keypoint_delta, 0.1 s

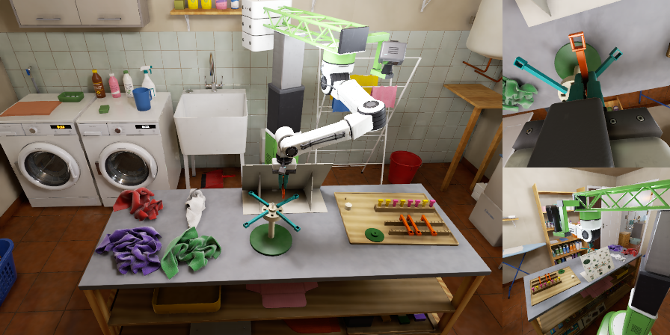R 138 823 1091, 1 100 0, 100 -1 0, 9. Base. Camera 1074, 0 56 83, 100 0 0

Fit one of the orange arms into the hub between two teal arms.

R469506500508500501490501498 B500500500
